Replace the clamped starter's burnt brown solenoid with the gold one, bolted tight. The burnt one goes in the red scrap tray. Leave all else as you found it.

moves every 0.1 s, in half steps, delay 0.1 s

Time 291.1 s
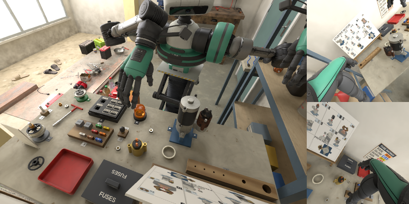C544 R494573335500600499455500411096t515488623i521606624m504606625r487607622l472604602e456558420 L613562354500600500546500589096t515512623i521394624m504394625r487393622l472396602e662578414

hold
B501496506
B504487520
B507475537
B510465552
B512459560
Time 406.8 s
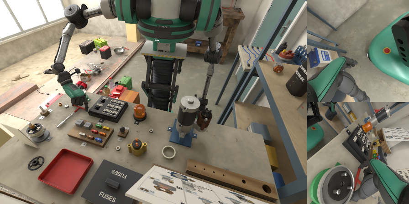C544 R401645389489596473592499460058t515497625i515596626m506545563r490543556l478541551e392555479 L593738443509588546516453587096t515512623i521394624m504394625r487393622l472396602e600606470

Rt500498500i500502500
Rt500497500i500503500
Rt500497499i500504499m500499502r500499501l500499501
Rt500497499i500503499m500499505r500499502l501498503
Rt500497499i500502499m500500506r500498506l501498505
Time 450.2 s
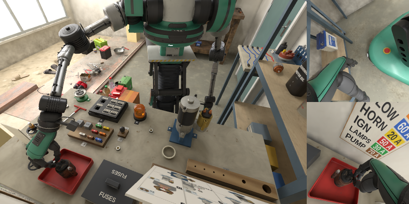C544 R413630306500600500451500413003t515538624i524557626m506555625r490540566l479539560e416559410 L608738448497588547494453588096t515512623i521394624m504394625r487393622l472396602e608606476

R500500500t500503499i499496500m500499499l500500499
Rt500505498i499495499m500499498r500500497l500500497
Rt500507497i499493499m500498498l501500497
Rt500504499i500496499m500499500r500500497
Rt500504499r500500497l501501498
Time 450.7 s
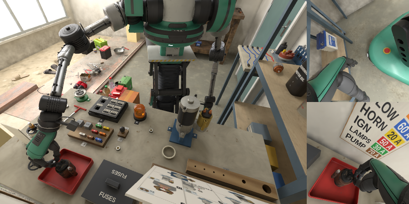C544 R413630306500600500451500413000t515540624i524555626m506552624r490540563l479539557e416559410 L608738448497588547494453588096t515512623i521394624m504394625r487393622l472396602e608606476

Rt500505498i499497499
Rt501506498m500499500r500501498l500500498
Rt501505498m500500501l500500499
hold
Ri499496499
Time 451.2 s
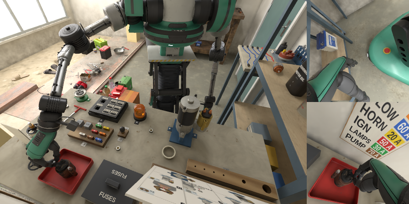C544 R413630306500600500451500413000t515540624i524555626m506551624r490541560l479540555e416559410 L608738448497588547494453588096t515512623i521394624m504394625r487393622l472396602e608606476

R500500500t500506498r499501499l500500499
R500492500r499501498
R500484500i499495498l500501499
R500472500t500504499i499496499
R500462500m500500499r500500501l501500500
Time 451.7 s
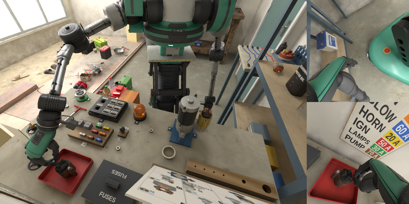C544 R413627306500600500451500413000t515540624i524555626m506551625r490542559l478541553e415558410 L608738448497588547494453588096t515512623i521394624m504394625r487393622l472396602e608606476

R500456500
R500452500l501499501
R500446500
R500436500
R501424502
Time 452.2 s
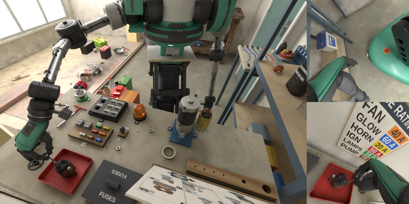C544 R413613306500600500452500413000t515540624i524555626m506552624r490541560l479540554e413554412 L608738448497588547494453588096t515512623i521394624m504394625r487393622l472396602e608606476

R504408502
R515396504
R528386507
R533380507m500499500
R539380508t500505499i499496498e503468490
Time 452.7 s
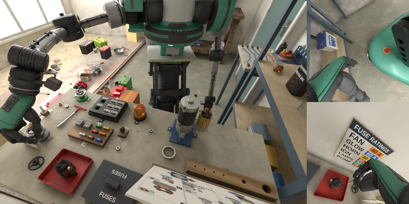C544 R418585307500600500452500413000t515540624i524555626m506552624r490541560l479540554e412548412 L608738448497588547494453588096t515512623i521394624m504394625r487393622l472396602e608606476

R550392510500496497500t501506498i499495498r500500499l500501499
R562410513499488498500m500498499
R587446519500474500500r500501498
R611478524500462500500t500505499
R622496525499456498500t500504499i499496499m500499500r500501500
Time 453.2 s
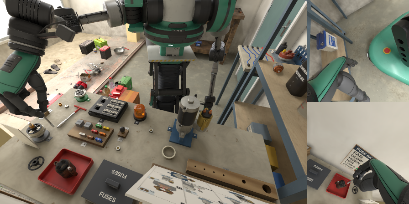C544 R438566312500600499468499405000t515541624i524555626m506551624r490542558l478541553e413543410 L608738448497588547494453588096t515512623i521394624m504394625r487393622l472396602e608606476

R625498526499456498500t500505499
R626500527499454498500t501506498i499495498m500498499e507504490
R626502527499454498500t500505498m500499499e511502484
R626500527499454498500t500506498m500498499r500499500e516506478
R626500527499454498500e523508470
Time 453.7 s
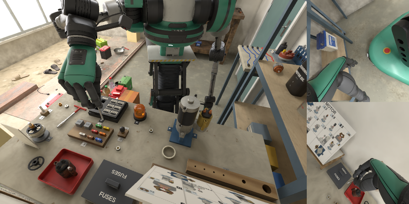C544 R472565319501600498509498400000t515541624i524554626m506551624r490542559l478541553e416545406 L608738448497588547494453588096t515512623i521394624m504394625r487393622l472396602e608606476

R626500527499454498500t501505499m500499500e527510467
R625500526496454498500m500498500e534508462
R625500526498454497500t501504499i499496499m500499500
R625500529499456498500t500505498
R625498529497456500500
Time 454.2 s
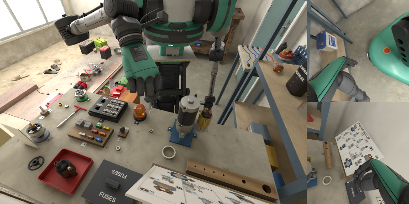C544 R506566326503600497550496413000t515540624i525554626m506551625r490542559l478541553e426547394 L608738448497588547494453588096t515512623i521394624m504394625r487393622l472396602e608606476

R623498527497454500500t500504499
R625500526499454498500r500500501l500499501
R626500527498456497500t501505498e575502456
R625500529498456497500t501506498i498495498m500498499e574496462
R618506526497458500500t501507498r500500499l501500499
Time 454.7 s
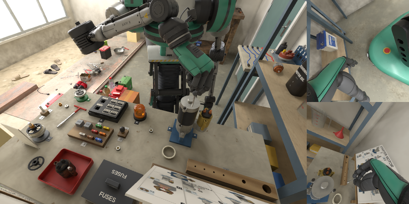C544 R540566334505600497581494442000t515540624i525554626m506551625r490542560l478540554e445548382 L608738448498588547494453588096t515512623i521394624m504394625r487393622l472396602e608606476

R591532521497466500500
R560566513499478498500
R526598505499490498500r500501499l500501499
R506610501t500506498
R497574500t500505499i499495499
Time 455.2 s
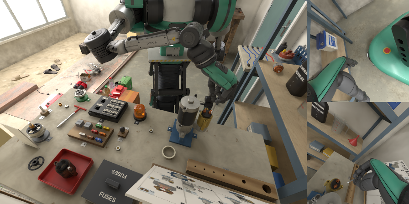C544 R554585337506600497590493458000t515541624i524554626m506551625r490542558l479541553e454557381 L608738448497588547494453588096t515512623i521394624m504394625r487393622l472396602e608606476

R498526501i499496499r500499501l500500501
Ri499495498
Ri499496498
hold
R493502500504500499500
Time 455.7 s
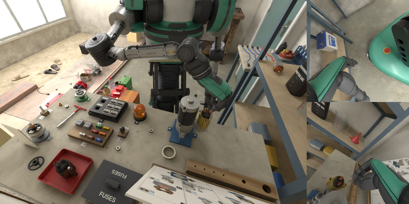C544 R554588337506600497590493458000t515540625i525554626m507551625r490541559l478541554e453559381 L608738448497588547494453588096t515512623i521394624m504394625r487393622l472396602e608606476

R487506502509500498500
R491508502507500500500
R497508502
hold
hold
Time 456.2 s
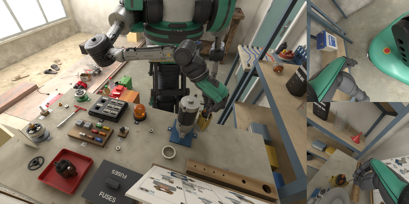C544 R553590338507600501590494457000t515541625i525554626m507551625r490541559l478541554e453560382 L608738448497588547494453588096t515512623i521394624m504394625r487393622l472396602e608606476

hold
R499500498
R500500497
R500502497
R500506500
R500508500
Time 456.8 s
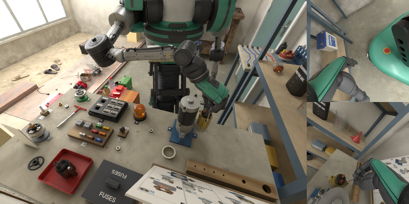C544 R553590337507600501590494458000t515541625i525554626m507551625r490541559l478541554e453560382 L608738448497588547494453588096t515512623i521394624m504394625r487393622l472396602e608606476

R500500500
hold
hold
hold
hold
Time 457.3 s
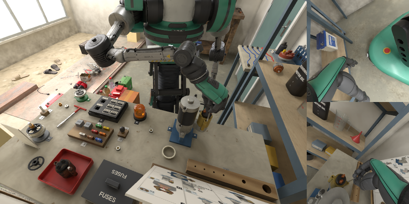C544 R553590337507600501590494457000t515541625i525554626m506551625r490541559l478541554e453560382 L608738448497588547494453588096t515512623i521394624m504394625r487393622l472396602e608606476

hold
R500498500
R500494500
R502488499
R508486497
R512488493
R511494494
